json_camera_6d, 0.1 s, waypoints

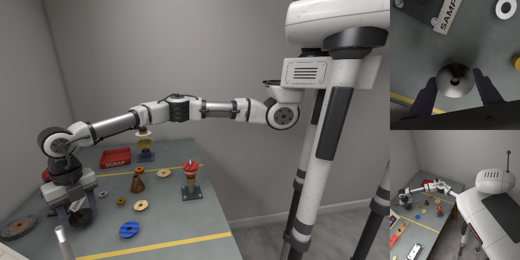R -323 239 492, 3 94 33, 65 -27 71, 57. Base. Camera 421, -2 -94 -33
{"arm": {"position": [-0.323, 0.239, 0.492], "rotation": [-0.758, -0.197, 0.621, 0.651, -0.272, 0.709], "gripper": 0.057}, "base": [0.000, 0.000, 0.000]}

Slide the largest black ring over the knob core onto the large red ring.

{"arm": {"position": [-0.303, 0.152, 0.469], "rotation": [-0.760, -0.205, 0.616, 0.649, -0.266, 0.712], "gripper": 0.047}, "base": [0.000, 0.000, 0.000]}
